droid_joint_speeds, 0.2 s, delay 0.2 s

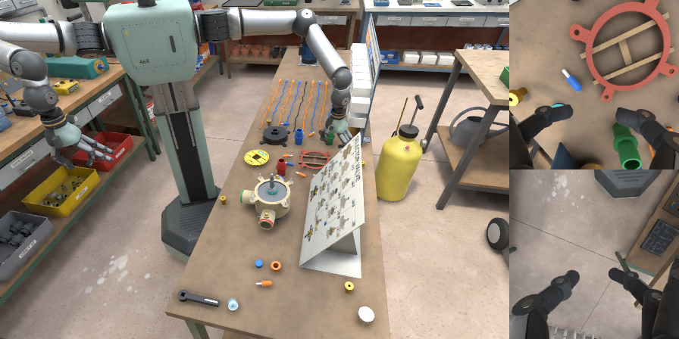R joints 122 56 -123 120 -77 12 60, 453 -298 291, 1 0 -100, -1 100 0, 36, tips 0 -28 145, 23 99 133, 0 26 147, -23 101 131. L joints 97 86 -130 79 -57 6 120, 348 661 79, 0 0 -100, -82 -58 0, 47, tips 0 34 129, 23 -103 129, 0 -31 130, -23 -103 129. Torso joints 820. Base. Camera 1289 108 857, -74 15 -65, 24 97 -5

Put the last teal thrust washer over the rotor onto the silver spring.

[0.01, 0.01, 0.00, 0.01, 0.00, 0.00, 0.00, 0.71, 0.000, 0.000, 0.000, 0.000, 0.000, 0.000, 0.000, 0.000, 0.000, 0.000, 0.000, 0.000, -0.42, -0.41, 0.03, -0.97, 0.19, 0.61, 0.50, 0.62, 0.000, 0.000, 0.000, 0.000, 0.000, 0.000, 0.000, 0.000, 0.000, 0.000, 0.000, 0.000, -0.001, 0.000, 0.000, 0.00]
